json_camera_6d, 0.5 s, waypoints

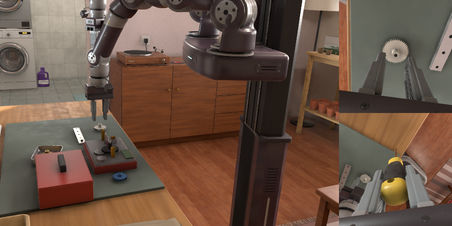R -291 -263 1420, -5 95 31, 47 -25 85, 32. L -261 13 1297, -5 95 32, -92 8 -38, 31. Base. Camera 1331, 4 -95 -31
{"right": {"position": [-0.291, -0.263, 1.420], "rotation": [-0.882, -0.189, 0.433, 0.469, -0.252, 0.846], "gripper": 0.032}, "left": {"position": [-0.261, 0.013, 1.297], "rotation": [0.382, 0.316, -0.868, -0.922, 0.077, -0.378], "gripper": 0.031}, "base": [0.000, 0.000, 0.000]}

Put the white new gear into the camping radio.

{"right": {"position": [-0.291, -0.264, 1.421], "rotation": [-0.881, -0.189, 0.433, 0.470, -0.252, 0.846], "gripper": 0.000}, "left": {"position": [-0.262, 0.042, 1.303], "rotation": [0.383, 0.313, -0.869, -0.923, 0.086, -0.375], "gripper": 0.031}, "base": [0.000, 0.000, 0.000]}
